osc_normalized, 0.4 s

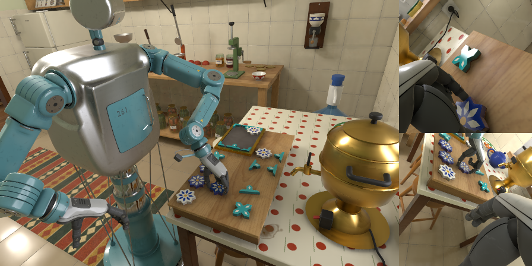R 307 -369 196, 0 0 -100, 57 82 0, 96, tips 15 -12 123, 21 106 124, 4 106 125. L 467 0 87, 0 0 -100, -99 14 0, 34, tips 15 -12 125, 15 -80 126, 6 -44 74. Base. Camera 750 -607 694, -42 77 -48, 89 45 -8

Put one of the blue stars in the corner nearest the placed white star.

[0.000, 0.000, 0.000, 0.000, 0.000, 0.000, -1.00, 0.000, 0.000, 0.000, 0.000, 0.000, 0.000, 0.000, 0.000, 0.000, 0.000, 0.000, 0.000, 0.000, 0.000, 0.000, 0.65, 0.006, -0.092, -0.013, 0.007, 0.093, -0.013, 0.000, 0.000, -0.020, 0.000, 0.000, 0.000]
